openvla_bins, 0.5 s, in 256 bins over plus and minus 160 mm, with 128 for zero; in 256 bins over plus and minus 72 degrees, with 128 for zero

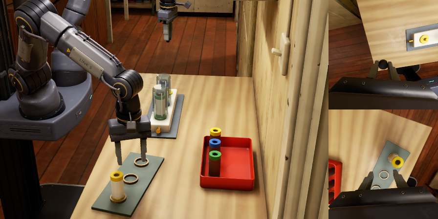R -92 138 1297, 2 90 43, -97 12 -20, 57. L 16 -317 1989, 1 89 46, -39 42 -82, 26. Base. Camera 839, -1 -89 -46

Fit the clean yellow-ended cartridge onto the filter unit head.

98 140 107 130 129 129 132 128 128 128 128 128 128 0 128 128 128
